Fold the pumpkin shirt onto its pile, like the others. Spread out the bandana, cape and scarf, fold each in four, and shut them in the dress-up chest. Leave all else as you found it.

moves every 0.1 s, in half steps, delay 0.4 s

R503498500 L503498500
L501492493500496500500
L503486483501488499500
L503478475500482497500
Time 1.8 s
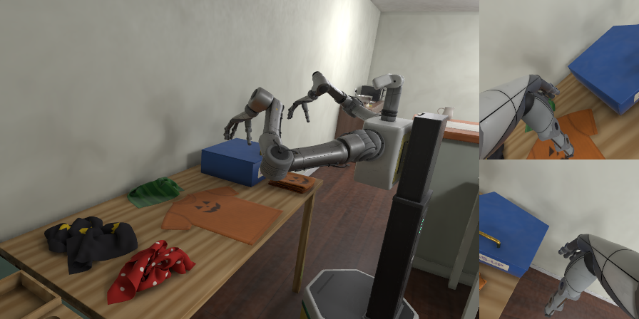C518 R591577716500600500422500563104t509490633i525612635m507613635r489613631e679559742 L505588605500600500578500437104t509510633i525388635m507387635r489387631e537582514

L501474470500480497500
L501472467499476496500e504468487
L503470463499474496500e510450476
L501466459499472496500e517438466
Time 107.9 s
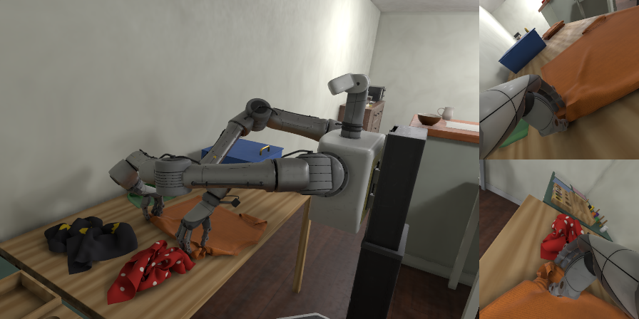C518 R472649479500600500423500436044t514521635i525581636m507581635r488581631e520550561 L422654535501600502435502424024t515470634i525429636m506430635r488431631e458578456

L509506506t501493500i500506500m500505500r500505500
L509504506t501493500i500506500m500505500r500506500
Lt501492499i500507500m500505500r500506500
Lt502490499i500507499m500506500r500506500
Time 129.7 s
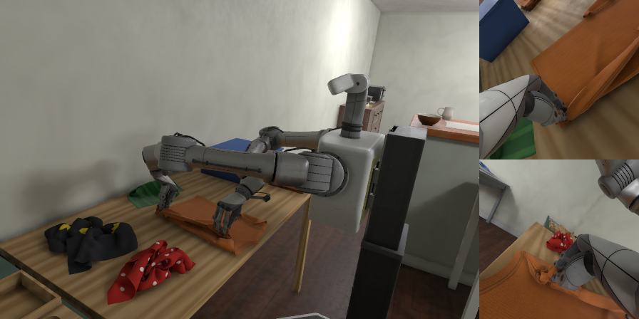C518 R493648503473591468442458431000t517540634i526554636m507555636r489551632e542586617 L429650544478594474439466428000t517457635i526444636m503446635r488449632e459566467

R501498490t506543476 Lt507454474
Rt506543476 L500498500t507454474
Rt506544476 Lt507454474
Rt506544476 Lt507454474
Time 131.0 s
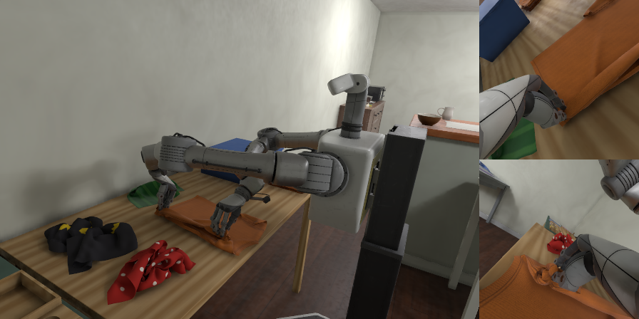C518 R493647500473591468442458431007t517541632i526563636m507566635r488567633e540587615 L428649544478594474439466428004t517457633i525438637m505436635r488433633e459566467

hold
Lt500499500
hold
hold
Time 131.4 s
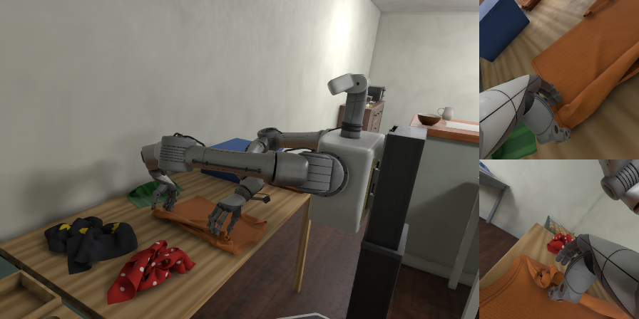C518 R493647500473591468442458431058t512513634i525587636m506588636r488586631e540587615 L428649544478594474439466428059t512487634i525412635m507412635r488413631e459566467

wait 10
R499494496503500497500 L503494497503500497500
R493488490507500493500 L504490493508500494500
R486484483511500489500 L504488487513500490500
R483482480517500486500 L503488483515500487500
R482482479520500483500 L503488483517500486500
R483482477521498482500 L503488483518500484500
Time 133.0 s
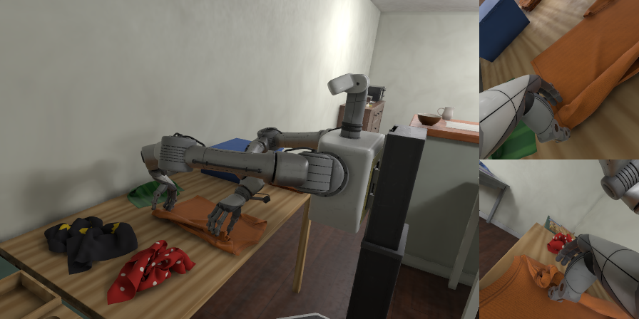C518 R492647500473591469441459430057t513514634i525587636m507587636r488588631e540586614 L428649544478594474439466428057t513486634i524412635m506412635r488412631e459566467

R486484480521498482500 L503488486520500483500e497516477
R487486485523500483500 L501492484520500483500
R490490490521500484500 L501496487518500482500
R493494493518500484500 L500500486518500482500
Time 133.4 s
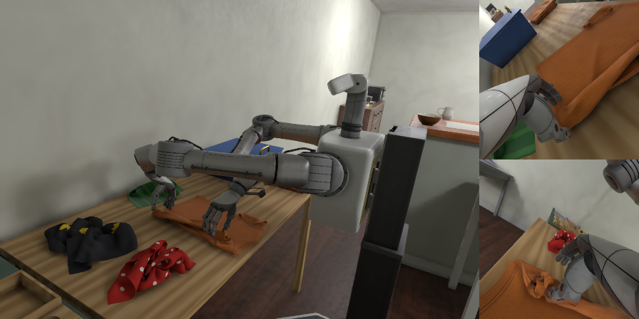C518 R489644496483596479438473427057t513514634i525587636m507587636r488588631e531568603 L429647542486598485437480425057t513486634i524412635m506412635r488412631e458568460

R497500494518500484500 L499502490520500483500
R499506496518500484500 L499506490521500482500
R500508494517500483500 L499508490521500482500
R500508494515500484500 L500510489521500482500
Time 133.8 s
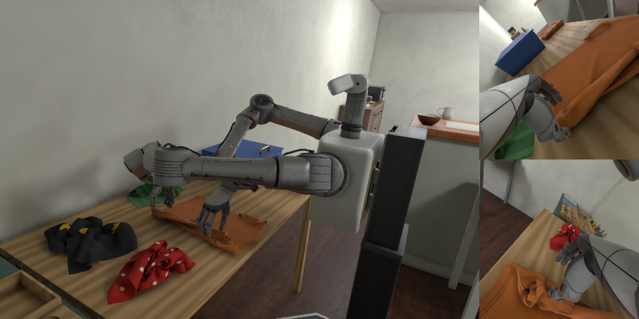C518 R486642494495600495436493424057t513514634i525587636m507587636r488588631e525545584 L429646539499600499435498424057t513486634i524412635m506412635r488412631e458571454

R501508496517500486500 L500510492521500482500
R501508496517500486500 L500510492520500483500
R503506497517500486500 L503506494518500484500
R503504500514500489500 L507504499515500487500
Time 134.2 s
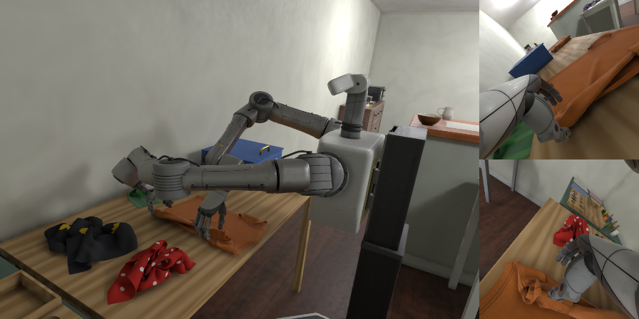C518 R485643493507599508436511424057t513514634i525587636m507587636r488588631e523545577 L429647538512598514436518425057t513486634i524412635m506412635r488412631e458579450

R511500511510500493500 L513500510508500491500
R521500521507500496500 L521498521e504520513
R526500528 L524496527
R526498528501500499500 L524496524
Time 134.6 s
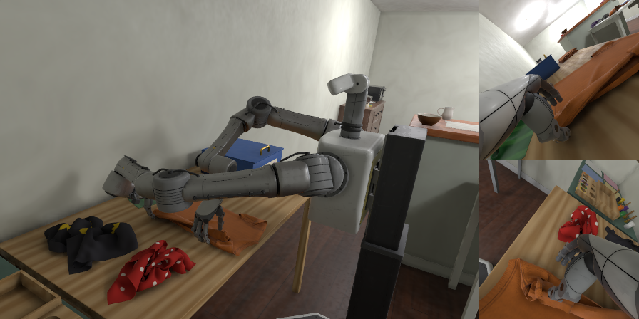C518 R485645492518596520438527426057t513514634i525587636m507587636r488588631e521549572 L429649536524593528440537429057t513486634i524412635m506412635r488412631e460587450

R524498527e507490524 L518490518
R524498524 L517488514
R524498524 L516488513
R523498525 L517492517
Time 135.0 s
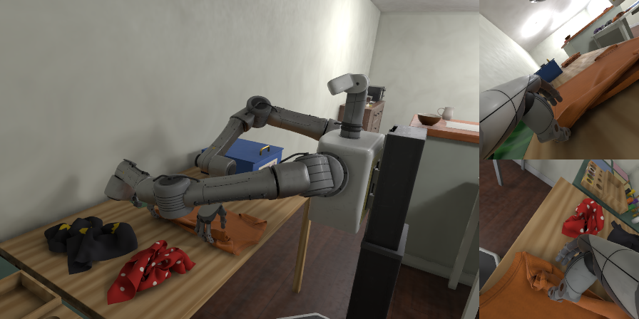C518 R488645496522594526439534428057t513514634i525587636m507587636r488588631e521548572 L432649540528591532441542431057t513486634i524412635m506412635r488412631e460591451

R524498527 L518494521
R523500525 L521496521
R523500523 L521498521
R520500520 L520498520
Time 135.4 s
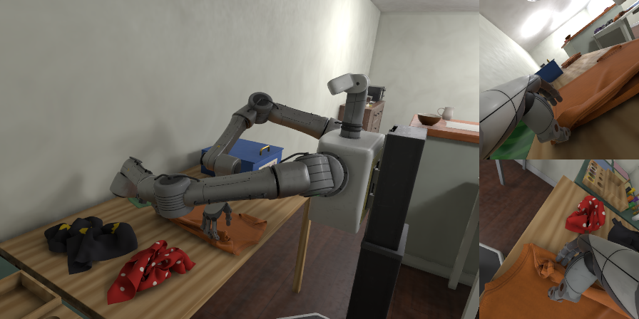C518 R493645502522594526440534428057t513514634i525587636m507587636r488588631e523545576 L435648543527591532441542431057t513486634i524412635m506412635r488412631e460590450

R517500517 L517498517
R511500514 L514498514e500498511
R509500508
L506498503
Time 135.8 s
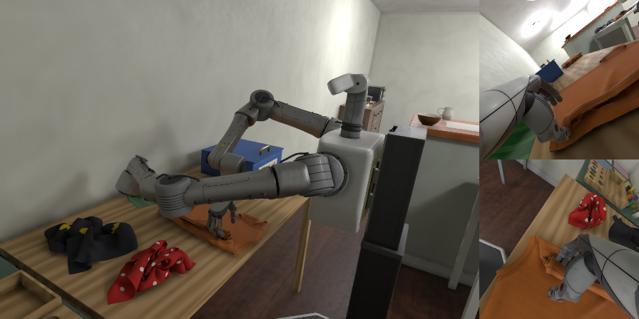C518 R497645507522594526440534428057t513514634i525587636m507587636r488588631e525542581 L439647548528591532441542431057t513486634i524412635m506412635r488412631e460591451

hold
L503498500
hold
R504498501 L506498503
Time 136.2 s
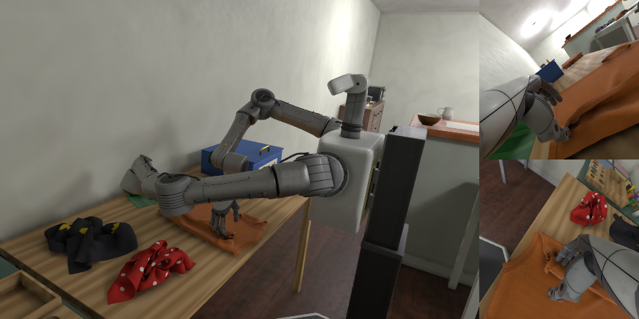C518 R499646510522594526440534428057t513514634i525587636m507587636r488588631e526542583 L441647551528591532441542431057t513486634i524412635m506412635r488412631e460590452

R507498504 L509498506
R511500508 L510498510
R514500511 L513498513
R516498515501502501500e506488508 L516498515501498501500
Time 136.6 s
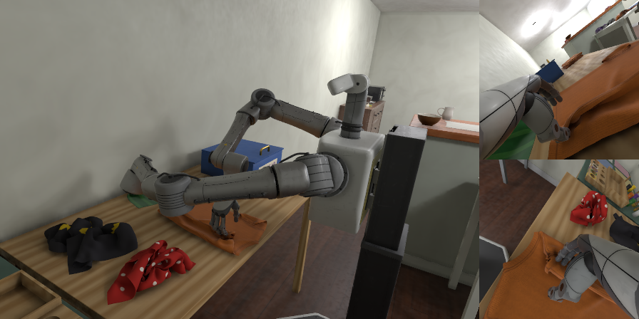C518 R500646510522594526440534428057t513514634i525587636m507587636r488588631e526542583 L441648551528591532441542431057t513486634i524412635m506412635r488412631e460590452

R517498517e506490508 L517498517
R518498518e506494511 L517496517
R518500518e506500514 L517496517
R517498517e507498518 L517496517
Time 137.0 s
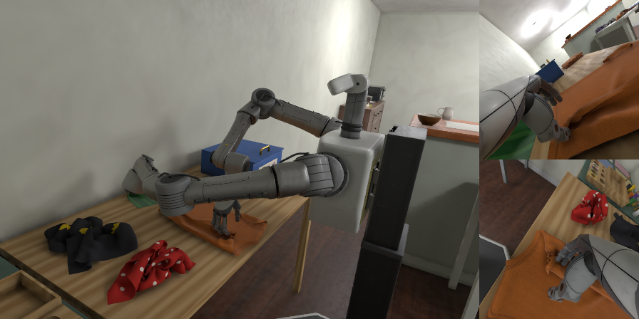C518 R501646511522594526440534428057t513514634i525587636m507587636r488588631e526541584 L443648552528591532441542431057t513486634i524412635m506412635r488412631e460591453

R516498515e506500514 L514498514
R514498514 L511496511
R513500510 L510496507
R509500506 L509496506
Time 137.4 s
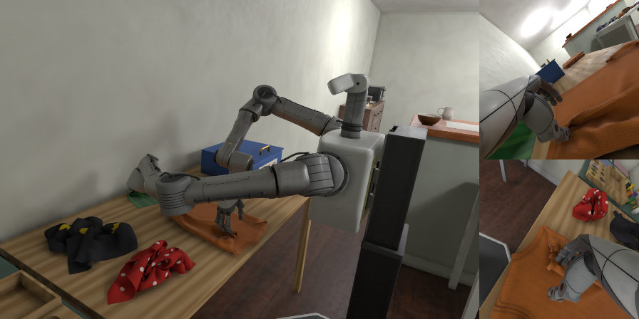C518 R504646515522594526439534429057t513514634i525587636m507587636r488588631e528538586 L446648556527591533442542431057t513486634i524412635m506412635r488412631e460591454

R504498504
hold
hold
hold
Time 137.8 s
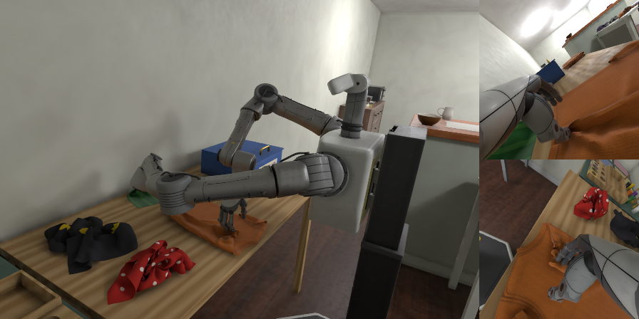C518 R507646517522594526439534429057t513514634i525587636m507587636r488588631e529537588 L448647558527591533442542431057t513486634i524412635m506412635r488412631e460591455

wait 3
L504498499
hold
hold
L503498500
R504494501499500501500t501505500i500497500m500497500r500497500 L503494500t500497500i500503500m500502500r500503500
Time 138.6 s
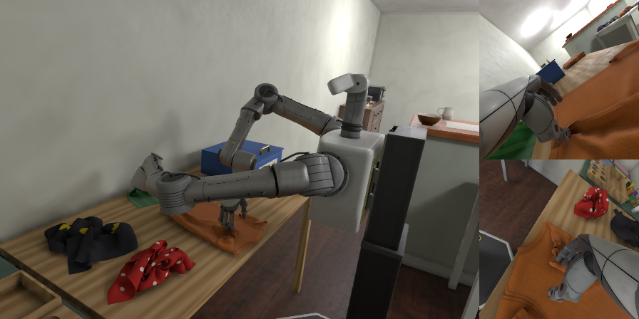C518 R507646518522594526439534429057t513514634i525587636m507587636r488588631e529537588 L448647559527591533442542431057t513486634i524412635m506412635r488412631e460591455

R506478506496502504500t501507500i500495500m500495500r500495500 L503480500496498501500t501495500i500505500m500506500r500505500
R506460511493506507500i500495500m500495500r500495500 L504462501492496506500m500509500
R507444516487508510500t501505500i500495500m500494500r500495500 L506446500487492510500t501496500i500505500m500504500r500505500e490444493
R509436523486508511500t501504500i500495500m500495500r500495500 L504438499485490513500t501496500i500505500m500504500r500505500e490430493
R509432528487510513500t500507499i500496499m500498499r500493500 L504432496483488511500t501496500i500505500
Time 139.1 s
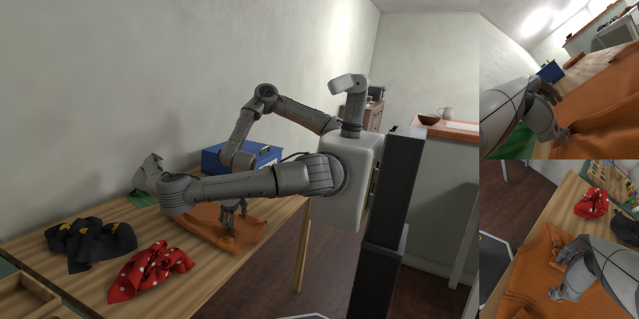C518 R507646518522594526439534429056t513515634i525587636m507587636r488588631e529536589 L448647558527591533442542431056t513485634i524413635m506413635r488413631e460591455

R507434532490514510500t500499500i500499500m500499500r500500501 L504434493482486510500t500501500i501500500m500499500
R504438535494518506500t500499500i500499500r500500501e550462541 L506438486484482507500t500494499i500503499m500501500
R503442540499520501500m500499500r500501500e548466534 L510440482486480506500t500500501i500501500m500500501
R500444542500518500500e547472535 L514440474487478504500t500498500i500501500m500500501
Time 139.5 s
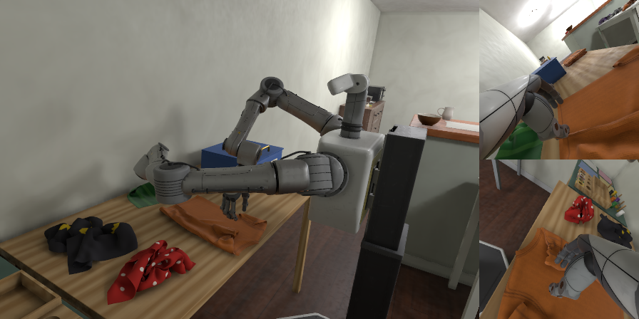C518 R507635521516597517433524429041t514522634i525580636m506579636r489581631e536529596 L448638558520595526443533425044t514480634i524420635m506420635r488419631e458580452

R500444545500518497500e548478537 L517442469487478504500t500491499i500505500m500503500
R497446551501520499500e548482539 L521444465486478503500t500499500i500500501m500501500
R496448555500520500500e551486539 L525446457486480503500i500498500
R496450558500520500500 L529446450487480504500i500497500
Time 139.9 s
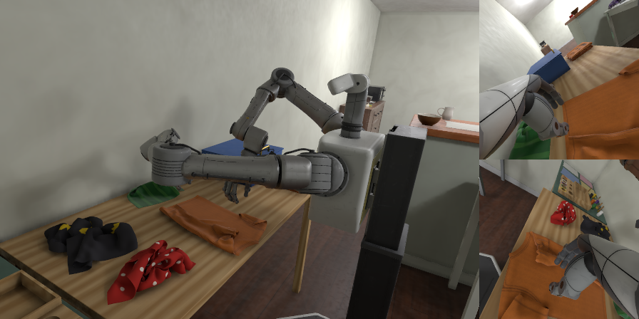C518 R508622528513599511424517437039t514523634i525578635m506578635r489579632e547519604 L449625555512598516452520415037t514476634i525423635m506421635r488421631e458565447

R493454561500520500500 L532448445486478506500
R492456565501520499500 L535450439484478504500e529440450
R490456569501518499500 L538454433486478503500e534446449
R489460574500518500500 L541456428486478503500e538454442
